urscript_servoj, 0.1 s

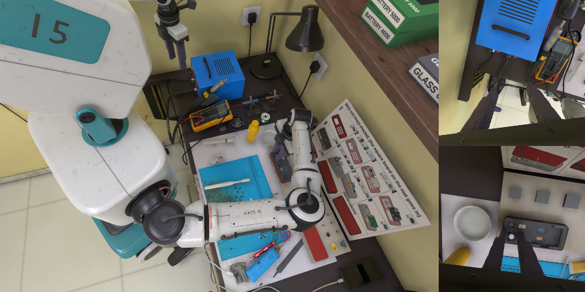R joints 86 38 -96 79 90 -82 67, 533 -233 42, -3 1 -100, -43 -90 0, 24. L joints 126 53 -109 106 113 -94 50, 423 259 250, 0 0 -100, 0 -100 0, 60. Torso joints 307. Base. Camera 82 -364 898, 31 33 -89, 75 -66 2
servoj([1.5015, 0.6647, -1.6822, 1.3803, 1.5746, -1.4243, 1.1630]) # right
rq_move(207) # right
servoj([2.1949, 0.9235, -1.9109, 1.8525, 1.9670, -1.6338, 0.8765]) # left
rq_move(135) # left
set_torso([0.307])
set_base([0.000, 0.000, 0.0000])

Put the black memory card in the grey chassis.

sync()
